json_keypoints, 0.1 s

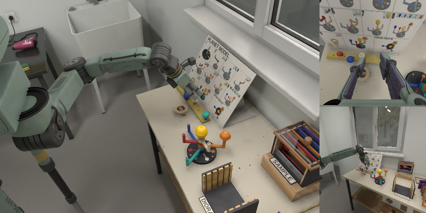R 741 227 125, 48 13 -87, 25 -97 0, 38. Base. Camera 523 -578 801, 7 75 -66, 98 -19 -11
{"arm": {"points": [683.0, 212.2, 228.9, 733.8, 255.5, 125.0, 748.5, 199.3, 125.1]}, "base": [0.0, 0.0, 0.000]}

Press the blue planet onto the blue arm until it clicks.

{"arm": {"points": [676.5, 257.4, 215.6, 724.4, 304.4, 112.0, 742.8, 249.2, 111.8]}, "base": [0.0, 0.1, 0.000]}
